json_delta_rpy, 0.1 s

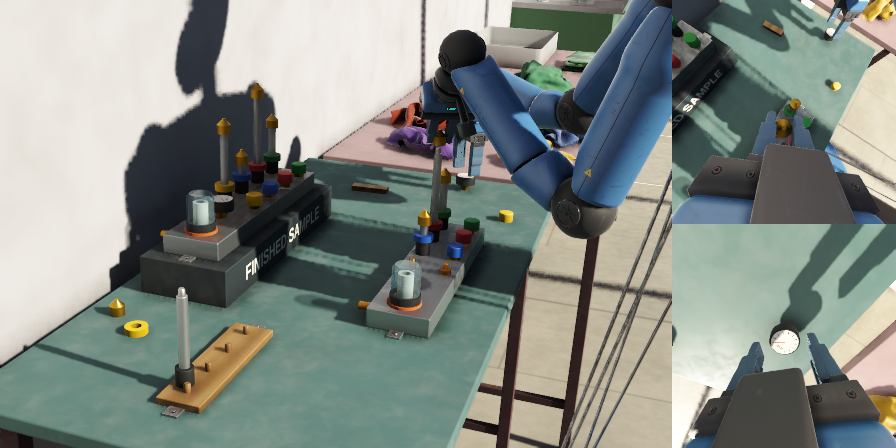R 496 -514 57, 0 0 -100, 67 -74 0, 62. L 465 -71 246, 26 -58 -77, -91 -41 0, 24. Base. Camera 109 1485 655, 31 -88 -35, -94 -35 3

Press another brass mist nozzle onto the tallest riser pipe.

{"left": {"grip": 0.00}}
